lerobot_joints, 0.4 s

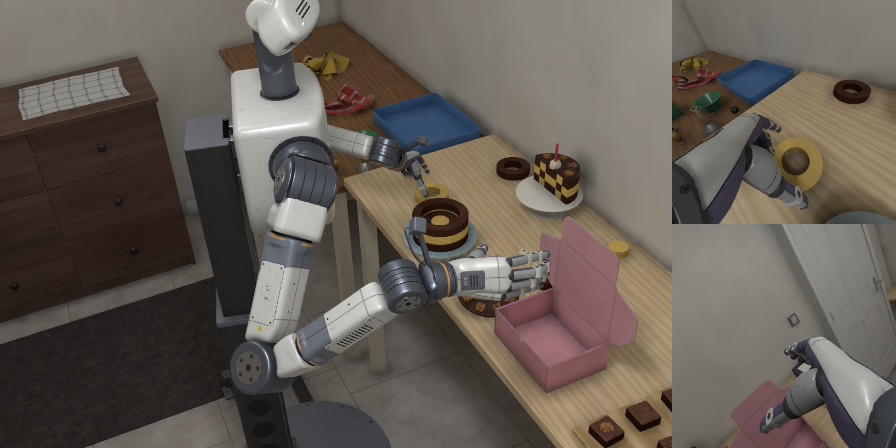R joints -28 29 53 138 -106 46 -125, 413 -391 413, 70 66 -28, 71 -67 20, 96, tips 15 -12 123, 21 106 124, 4 106 125, -13 107 122, -28 104 102. L joints -15 49 -17 117 -7 -74 126, 434 404 61, 46 -11 -88, -26 -97 -2, 72, tips 15 12 123, 15 -105 123, 7 -44 74, -10 -40 66, -21 -39 59. Torso joints 846. Base. Camera 37 -1410 1271, 6 81 -59, 99 -13 -9
{"right_j1.pos": -27.7, "right_j2.pos": 29.2, "right_j3.pos": 52.6, "right_j4.pos": 137.9, "right_j5.pos": -106.4, "right_j6.pos": 45.7, "right_j7.pos": -125.3, "right_grip.pos": 100, "right_thumb_x.pos": 14.9, "right_thumb_y.pos": -12.0, "right_thumb_z.pos": 123.1, "right_index_x.pos": 21.1, "right_index_y.pos": 105.6, "right_index_z.pos": 124.2, "right_middle_x.pos": 3.9, "right_middle_y.pos": 106.3, "right_middle_z.pos": 125.3, "right_ring_x.pos": -12.6, "right_ring_y.pos": 106.7, "right_ring_z.pos": 121.6, "right_little_x.pos": -28.1, "right_little_y.pos": 104.4, "right_little_z.pos": 102.2, "left_j1.pos": -15.3, "left_j2.pos": 49.4, "left_j3.pos": -17.2, "left_j4.pos": 116.6, "left_j5.pos": -7.4, "left_j6.pos": -73.6, "left_j7.pos": 125.6, "left_grip.pos": 75, "left_thumb_x.pos": 14.9, "left_thumb_y.pos": 12.3, "left_thumb_z.pos": 122.8, "left_index_x.pos": 15.4, "left_index_y.pos": -105.5, "left_index_z.pos": 123.5, "left_middle_x.pos": 6.6, "left_middle_y.pos": -43.7, "left_middle_z.pos": 74.4, "left_ring_x.pos": -9.7, "left_ring_y.pos": -40.2, "left_ring_z.pos": 65.9, "left_little_x.pos": -21.5, "left_little_y.pos": -38.6, "left_little_z.pos": 59.3, "t1.pos": 846.5, "forward.pos": 0.0, "left.pos": 0.0, "turn_left.pos": 0.0}

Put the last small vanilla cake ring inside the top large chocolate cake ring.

{"right_j1.pos": -27.7, "right_j2.pos": 29.2, "right_j3.pos": 52.6, "right_j4.pos": 137.9, "right_j5.pos": -106.4, "right_j6.pos": 45.6, "right_j7.pos": -125.3, "right_grip.pos": 100, "right_thumb_x.pos": 14.9, "right_thumb_y.pos": -12.0, "right_thumb_z.pos": 123.1, "right_index_x.pos": 21.1, "right_index_y.pos": 105.6, "right_index_z.pos": 124.3, "right_middle_x.pos": 3.9, "right_middle_y.pos": 106.3, "right_middle_z.pos": 125.3, "right_ring_x.pos": -12.6, "right_ring_y.pos": 106.7, "right_ring_z.pos": 121.6, "right_little_x.pos": -28.1, "right_little_y.pos": 104.3, "right_little_z.pos": 102.2, "left_j1.pos": -15.2, "left_j2.pos": 49.1, "left_j3.pos": -17.2, "left_j4.pos": 115.7, "left_j5.pos": -7.6, "left_j6.pos": -72.9, "left_j7.pos": 125.6, "left_grip.pos": 75, "left_thumb_x.pos": 14.9, "left_thumb_y.pos": 11.8, "left_thumb_z.pos": 122.7, "left_index_x.pos": 15.4, "left_index_y.pos": -105.2, "left_index_z.pos": 123.8, "left_middle_x.pos": 6.7, "left_middle_y.pos": -43.7, "left_middle_z.pos": 74.5, "left_ring_x.pos": -9.7, "left_ring_y.pos": -40.1, "left_ring_z.pos": 65.9, "left_little_x.pos": -21.3, "left_little_y.pos": -38.5, "left_little_z.pos": 59.3, "t1.pos": 846.5, "forward.pos": 0.0, "left.pos": 0.1, "turn_left.pos": 0.0}
